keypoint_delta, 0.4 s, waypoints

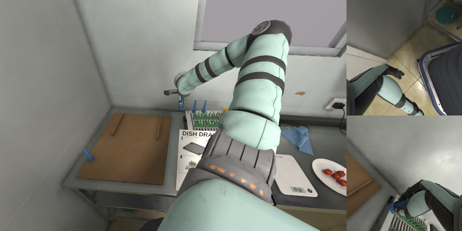R 52 442 596, 1 100 0, 9 0 100, 8, tips 13 27 104, 18 46 105, 4 49 105. L -214 960 -277, 69 73 4, 73 -68 -11, 81, tips 13 10 103, 18 -89 104, 3 -90 105. Base. Head -58 41. Camera 1497, 2 66 75, 100 -2 0

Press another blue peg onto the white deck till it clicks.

R587500552499500509502500493t501513496i499495498m500493497 L500500500500500500500500500t500500500 B500500500
